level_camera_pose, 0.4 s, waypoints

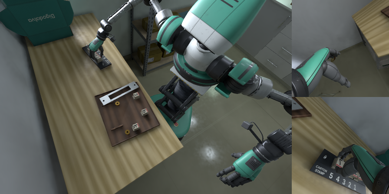R -272 733 730, -1 100 -1, -77 -1 -64, 26, tips 15 27 124, 24 67 125, 7 68 125, -10 42 56, -22 42 51. L 402 611 35, 0 100 0, 73 0 69, 96, tips 15 12 123, 21 -106 124, 4 -106 125, -13 -107 122, -28 -104 102. Base. Camera 786, 8 86 50, 100 -9 0
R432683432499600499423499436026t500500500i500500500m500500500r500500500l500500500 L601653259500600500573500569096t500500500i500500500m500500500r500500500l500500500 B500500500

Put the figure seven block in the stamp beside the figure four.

R432685432500600498424499436011t502519494i499490497m499490497 L601653259500600500572500569096
